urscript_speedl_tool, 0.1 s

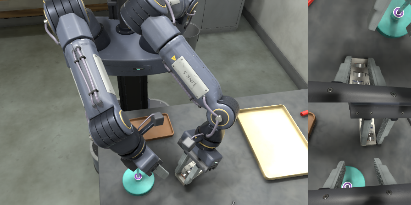R 11 655 370, 45 89 10, 56 -19 -80, 55. L 88 700 370, -37 89 -27, -58 1 81, 31. Camera 730, 0 74 68, 100 -1 0

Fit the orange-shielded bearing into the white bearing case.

speedl(in_tool([0.000, 0.000, 0.000, 0.00, 0.00, 0.00]), a=5) # right
rq_move(128) # right
speedl(in_tool([0.000, 0.000, 0.000, 0.00, 0.00, 0.00]), a=5) # left
rq_move(255) # left
